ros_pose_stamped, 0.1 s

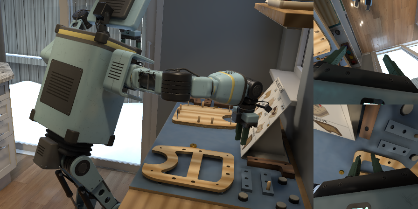R 232 -674 120, 0 2 -100, -51 -86 -2, 30. L 404 154 314, 0 0 -100, 0 100 0, 110. Base. Camera -834 -1192 638, 70 63 -33, 68 -73 5
right_pose: {position: {x: 0.2318, y: -0.6740, z: 0.1202}, orientation: {x: -0.965, y: 0.263, z: 0.001, w: 0.008}}
right_gripper: {position: 0.0303}
left_pose: {position: {x: 0.4036, y: 0.1542, z: 0.3135}, orientation: {x: -0.001, y: 1.000, z: -0.001, w: 0.001}}
left_gripper: {position: 0.1100}
base: {forward: 0.0000, left: 0.0000, turn_left: 0.000}

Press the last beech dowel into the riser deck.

right_pose: {position: {x: 0.1971, y: -0.7317, z: 0.1192}, orientation: {x: -0.965, y: 0.263, z: 0.003, w: 0.006}}
left_pose: {position: {x: 0.4039, y: 0.1540, z: 0.3123}, orientation: {x: -0.001, y: 1.000, z: 0.000, w: 0.000}}
base: {forward: 0.0001, left: -0.0001, turn_left: 0.000}
